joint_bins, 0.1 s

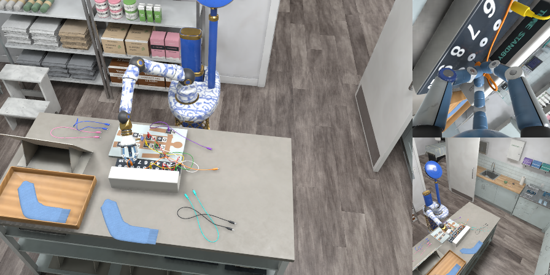R joints 71 57 57 93 -18 20 -45, 648 -234 91, 68 22 -70, 67 21 71, 0, tips 0 -5 142, 10 1 144, -10 1 144. Torso joints 527. Base. Camera 1857 306 1796, -64 -6 -76, -11 99 1

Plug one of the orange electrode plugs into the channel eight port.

128 128 128 128 128 128 128 31 128 128 128 128 128 128 128 128 128 128 128 128 128
